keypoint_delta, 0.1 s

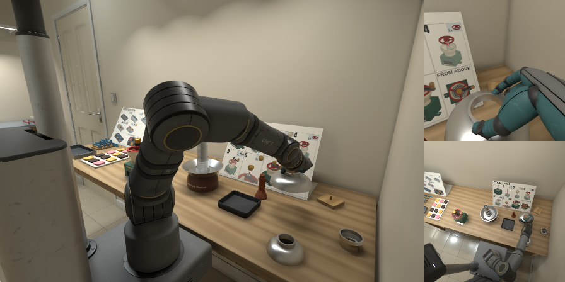R 268 280 655, -6 72 69, 100 0 9, 32, tips 13 7 105, 13 66 105, 5 37 54. Base. Camera 1301, 0 26 97, 100 1 0

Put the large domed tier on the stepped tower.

R482430521493499495462499502t501517498i502484497m500501499
